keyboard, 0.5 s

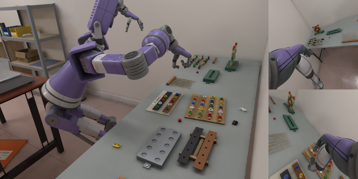R 237 372 1002, 0 100 0, 100 0 -2, 14, tips 17 23 107, 18 62 108, 6 44 74, -10 40 66. L -15 232 1539, 0 100 0, -99 0 -13, 96, tips 15 12 123, 21 -106 124, 4 -106 125, -13 -107 122. Camera 541, -3 43 90, 100 6 0

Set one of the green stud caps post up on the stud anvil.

R> d25 f48 s91 e3 x9 thumb 1 6 -1 index 1 -4 -1 ring 0 1 0
